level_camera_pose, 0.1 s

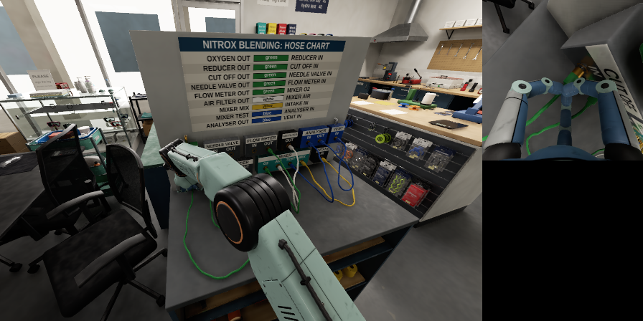R -211 496 582, -3 91 42, 82 -22 53, 0, tips 0 -7 134, 6 4 128, -4 10 135. Base. Head -17 32. Camera 562, 0 52 85, 100 0 0
R447624395497591542582478553000t500500500i500500500m500500500 B500500500 E500500

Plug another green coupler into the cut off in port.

R446624398496590543582478553014t500520484i484491486m522480472
